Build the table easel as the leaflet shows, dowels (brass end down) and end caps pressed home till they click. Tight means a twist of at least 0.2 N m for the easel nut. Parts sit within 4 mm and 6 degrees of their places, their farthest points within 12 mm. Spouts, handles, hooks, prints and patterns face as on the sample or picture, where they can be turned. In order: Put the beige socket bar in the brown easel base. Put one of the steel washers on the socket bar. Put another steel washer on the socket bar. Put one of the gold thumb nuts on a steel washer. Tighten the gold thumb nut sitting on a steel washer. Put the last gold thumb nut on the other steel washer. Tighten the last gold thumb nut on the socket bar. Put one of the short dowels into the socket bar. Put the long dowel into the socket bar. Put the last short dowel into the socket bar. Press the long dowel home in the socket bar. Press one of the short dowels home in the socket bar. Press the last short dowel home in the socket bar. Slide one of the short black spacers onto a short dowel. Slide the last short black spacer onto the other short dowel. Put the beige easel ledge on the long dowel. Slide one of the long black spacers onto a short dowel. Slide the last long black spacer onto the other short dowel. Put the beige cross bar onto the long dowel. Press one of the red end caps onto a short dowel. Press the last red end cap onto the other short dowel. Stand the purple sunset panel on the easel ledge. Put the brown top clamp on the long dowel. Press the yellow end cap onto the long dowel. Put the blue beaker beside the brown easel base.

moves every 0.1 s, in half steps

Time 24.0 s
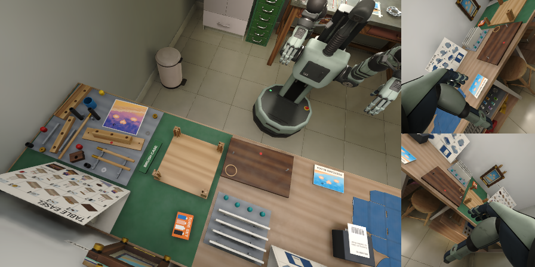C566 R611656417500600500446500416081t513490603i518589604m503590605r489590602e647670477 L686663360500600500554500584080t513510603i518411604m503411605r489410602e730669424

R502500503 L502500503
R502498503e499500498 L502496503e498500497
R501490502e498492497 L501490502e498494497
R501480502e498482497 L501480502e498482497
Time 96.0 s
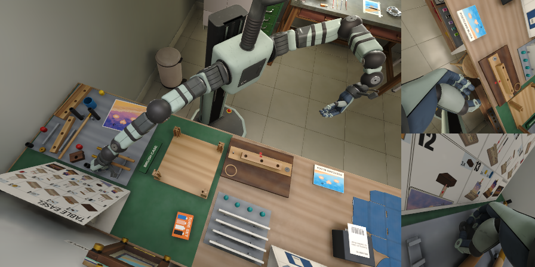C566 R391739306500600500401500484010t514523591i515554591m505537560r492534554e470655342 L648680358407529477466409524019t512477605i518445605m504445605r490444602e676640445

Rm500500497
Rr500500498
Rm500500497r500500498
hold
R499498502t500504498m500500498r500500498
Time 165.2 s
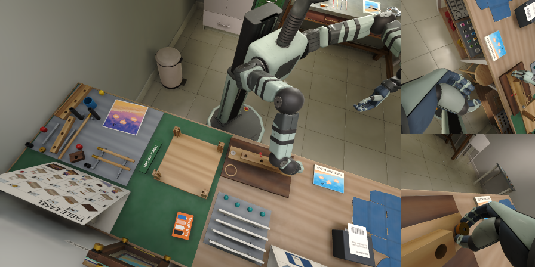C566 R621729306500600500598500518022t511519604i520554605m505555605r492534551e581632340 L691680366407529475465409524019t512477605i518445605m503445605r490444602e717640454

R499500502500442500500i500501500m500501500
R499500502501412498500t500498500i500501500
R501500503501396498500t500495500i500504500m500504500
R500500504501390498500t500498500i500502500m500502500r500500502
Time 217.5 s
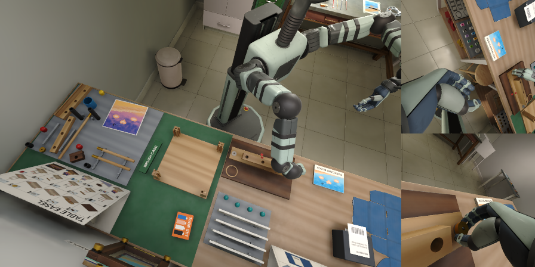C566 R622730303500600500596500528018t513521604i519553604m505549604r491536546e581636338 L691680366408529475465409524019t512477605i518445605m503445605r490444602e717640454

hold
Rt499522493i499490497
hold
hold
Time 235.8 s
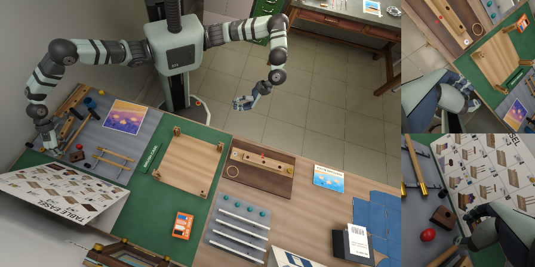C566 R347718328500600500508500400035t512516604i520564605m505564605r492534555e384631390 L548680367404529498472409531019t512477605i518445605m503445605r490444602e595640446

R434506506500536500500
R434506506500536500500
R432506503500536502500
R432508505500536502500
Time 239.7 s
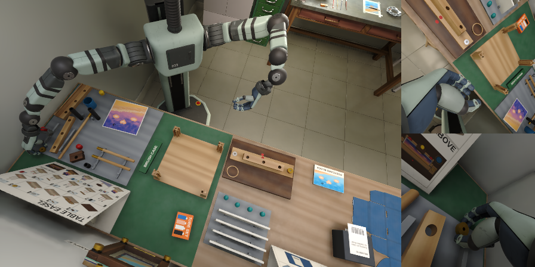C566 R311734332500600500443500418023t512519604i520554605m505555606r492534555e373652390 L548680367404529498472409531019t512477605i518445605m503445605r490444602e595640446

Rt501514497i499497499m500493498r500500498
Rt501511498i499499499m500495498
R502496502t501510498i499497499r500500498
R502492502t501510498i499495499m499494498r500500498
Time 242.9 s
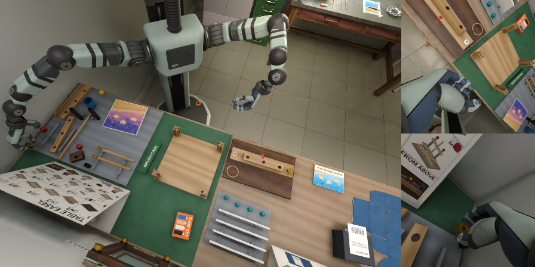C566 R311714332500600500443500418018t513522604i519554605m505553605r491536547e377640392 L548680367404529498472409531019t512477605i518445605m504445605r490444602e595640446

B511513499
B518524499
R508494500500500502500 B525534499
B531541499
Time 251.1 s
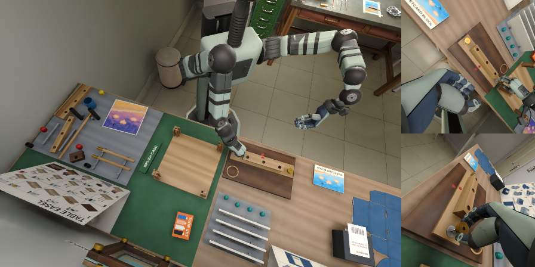C566 R556723326500600501584501446018t512522604i519554605m505553605r491536547e525615369 L615680345404529500473409532019t512477605i518445605m503445605r490444602e662640423

hold
R498500502
R497502504
R499506506502500498500
R499508506
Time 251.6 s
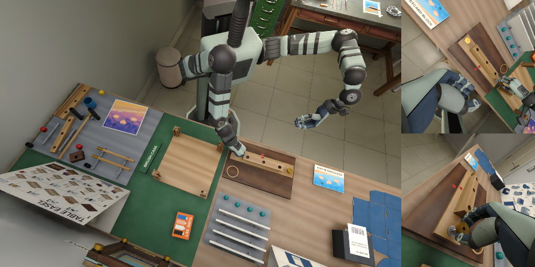C566 R556724326500600502584501446018t512522604i519554605m505553605r491536547e525616368 L615680345404529500473409532019t512477605i518445605m503445605r490444602e662640423

R498506502
R498506502
R498504502
R498504502
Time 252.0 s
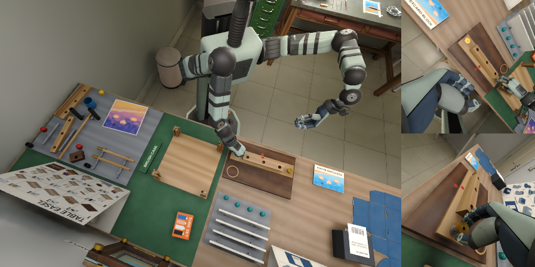C566 R556726326500600502584501446018t512522604i519554605m505553605r491536547e525617367 L615680345404529500473409532019t512477605i518445605m503445605r490444602e662640423

R498504502
R498506502
R498508502
R498510502
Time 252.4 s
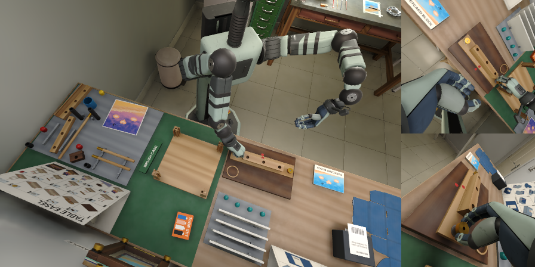C566 R556727326500600502584501446018t512522604i519554605m505553605r491536547e525618366 L615680345404529500473409532019t512477605i518445605m503445605r490444602e662640423

R498510502
R498508502
R498504502
R498498502
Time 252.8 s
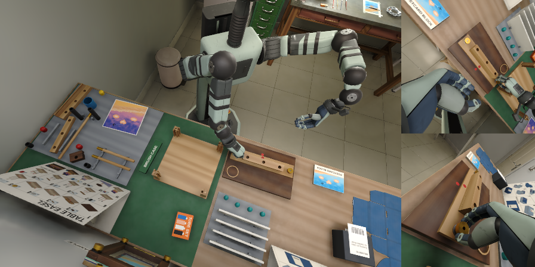C566 R556728326500600502584501446018t512523604i519554605m505553605r491536547e525619365 L615680345404529500473409532019t512477605i518445605m503445605r490444602e662640423

hold
hold
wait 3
R498500502500522500500e510496510
R497500504500546500500t502515496i500492498e511488520
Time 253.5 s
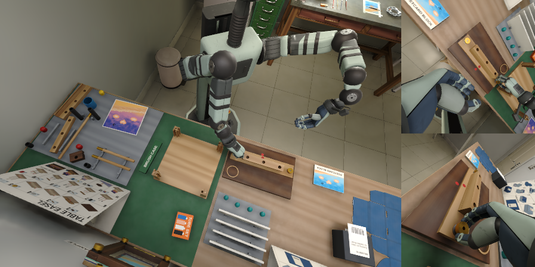C566 R556728326500600502581501441018t512522604i519554605m505553605r491536547e526618366 L615680345404529500473409532019t512477605i518445605m503445605r490444602e662640423

R497500504500572502500i500493498m499493498e510484526
R497500504499590504500t502514496e514490525
R497500504499600504500t503513497e522502514
R498500502500604502500e525518494
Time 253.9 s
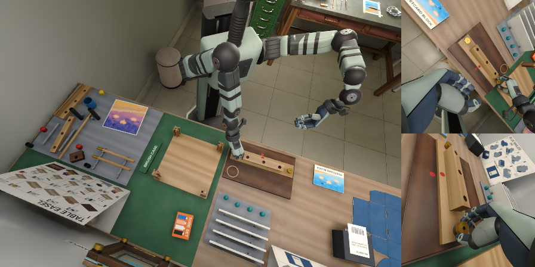C566 R556728326500600502542502409018t511523604i521554605m505553606r491536547e528616371 L615680345404529500473409532019t512477605i518445605m503445605r490444602e662640423

R498498500500606502500t503512497e530532481
R498498500500606502500e533542475
R498498500500608502500i498494498m500494497e539548476
R500498500498606502500t502511497i499495498m500496498e536556470
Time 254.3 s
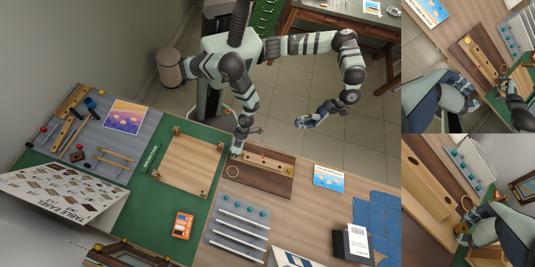C566 R556728326500600502459502409019t512522605i520553605m504552606r491536547e535623367 L615680345404529500473409532019t512477605i518445605m503445605r490444602e662640423

R500498500498588502500t501504499i500498499m500498499
R498498502500566502500t501500500i501500500m500500501
R498498502500538500500t501500500i500501500m500501500
Rt501500500i500502500
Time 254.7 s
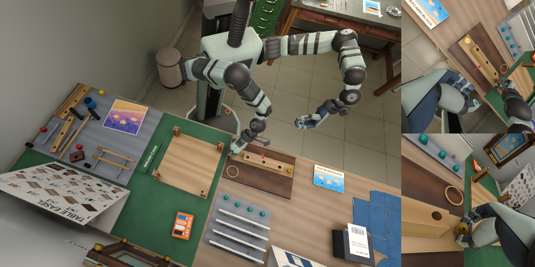C566 R556728326500600501421501439021t510520605i521554605m504554607r491536547e539630364 L615680345404529500473409532019t512477605i518445605m503445605r490444602e662640423

Rt501500500m500501499
Rt502498500i500503500m500502499
Rt502494499i500506500m500508499r500499502
Rt502493500r501498505
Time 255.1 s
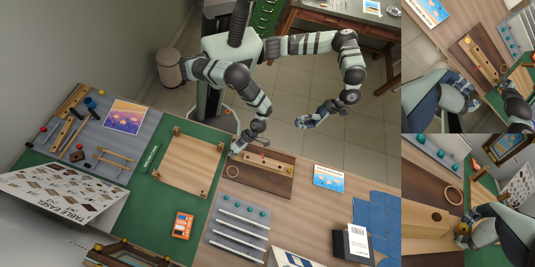C566 R556728326500600501420501440029t512517604i521559605m505559605r491535548e539630364 L615680345404529500473409532019t512477605i518445605m503445605r490444602e662640423

Rt501496500i499504500r501498506
Rt500501500m501502500r501499505
Rr500500504
hold
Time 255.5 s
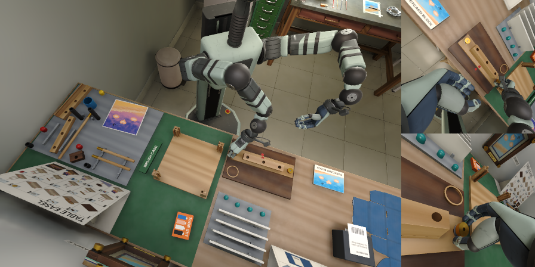C566 R556728326500600501420501440034t513516604i520561605m505563605r492534554e539630364 L615680345404529500473409532019t512477605i518445605m504445605r490444602e662640423

hold
R498500500500502500500r500500501
R498500500500500500500
R498500502498488500500
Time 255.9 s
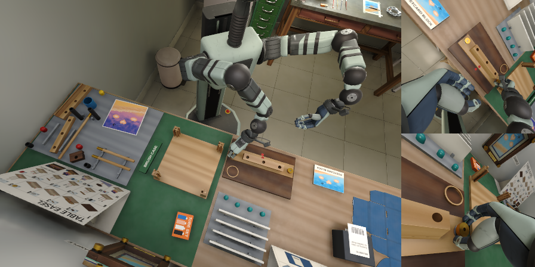C566 R556729326500600501421501439033t513516604i520561605m505563605r492534555e540631364 L615680345404529500473409532019t512477605i518445605m503445605r490444602e662640423

R497502504498472500500
R497502504498448500500
R495500503498424500500
R496498501500412500500
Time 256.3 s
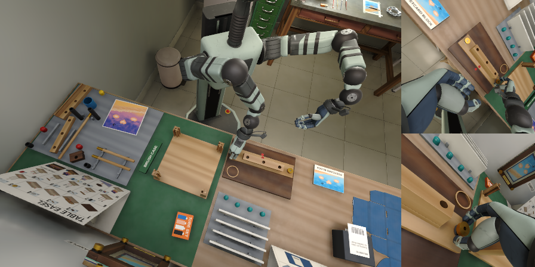C566 R556729327500600500454500411033t513516604i520561605m505563605r492534555e536626365 L615680345404529500473409532019t512477605i518445605m503445605r490444602e662640423

R498498502500410500500
R498498502500410498500
R498500502500410498500e414484467
R498500502500410498500
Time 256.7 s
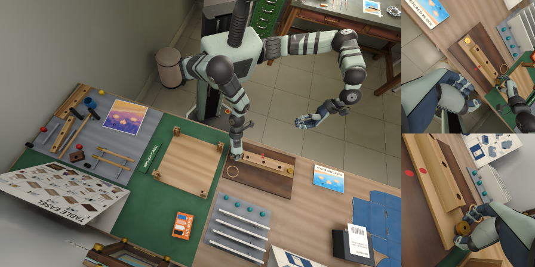C566 R556729327500600501517501402033t513516604i520561605m505563605r492534555e523621362 L615680345404529500473409532019t512477605i518445605m503445605r490444602e662640423

R498500502500410500500
R498498502500412500500
R500498502500414500500
R500498502500426498500
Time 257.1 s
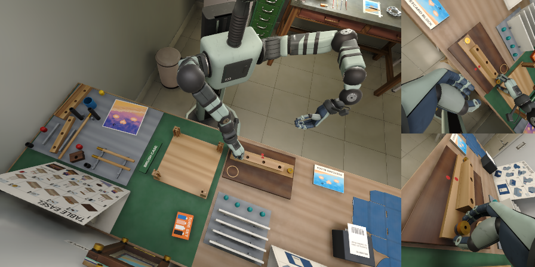C566 R556729327500600500571501430033t513516604i520561605m506563605r492534555e499623354 L615680345404529500473409532019t512477605i518445605m504445605r490444602e662640423

R500498500500442498500
R500500502498466500500
R500500502
R500498502500498500500
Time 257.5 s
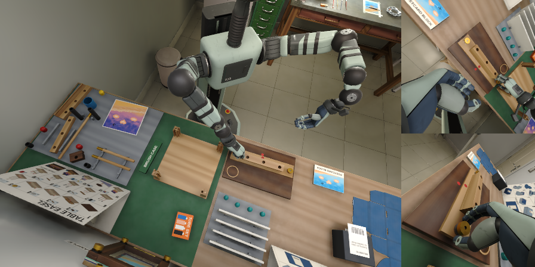C566 R556729327500600500584500446033t513516604i520561605m505562605r492534555e492625352 L615680345404529500473409532019t512477605i518445605m504445605r490444602e662640423

hold
hold
R498500502
R498500502500502500500
R500500500
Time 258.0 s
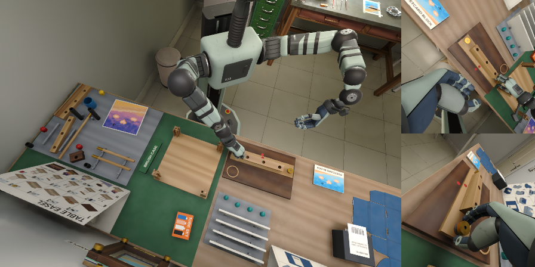C566 R556729326500600500584500445033t513516604i520561605m505562605r492534555e492625352 L615680345404529500473409532019t512477605i518445605m503445605r490444602e662640423

R500498498500500500500
hold
hold
hold
Rt500503500i500498500m500497500
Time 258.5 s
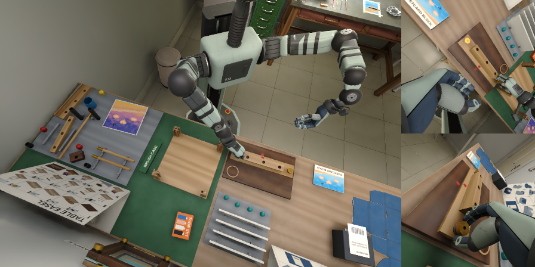C566 R556729326500600500584500446033t513516604i520561605m505562605r492534555e492625352 L615680345404529500472409532019t512477605i518445605m503445605r490444602e662640423

Rt500506500i500494500m500493500
R500500502t500510500i500491500m500495500
Rt500504500i500496500m500495500
Rt500499500m500495500
Rt501503499m500498500
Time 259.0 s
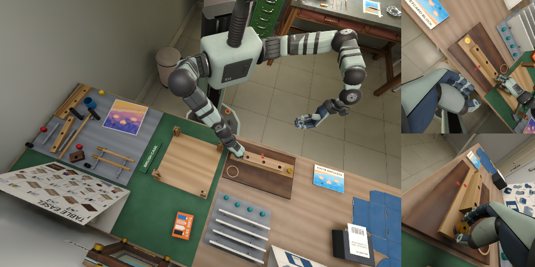C566 R556729326500600500584500446023t512520605i520556605m506555606r492534555e492625352 L615680345404529500472409532019t512477605i518445605m503445605r490444602e662640423

Rt501509498i499497499m500497499r500500498
Rm500499498
R498498502500510500500t500505499i500499500m500500499r500500497
R498498502500532500500t501505499i500498500m500499499
R500498502500554500500t501506498i500497499m500498499r500500498e542490505
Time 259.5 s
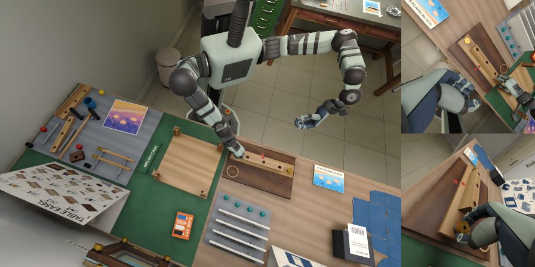C566 R556729326500600500578500437021t512522604i520556605m506555605r492534553e494624353 L614680345404529500472409532019t512477605i518445605m504445605r490444602e662640423

R500498502500574500500i500496499r500500498
R500500502500584500500t502507499m500498500r500500498e589494512
R500498502498592502500t502508498i499496499m500497499r500500498e598508509
R498496502498600502500t503510498i499495499r500500498
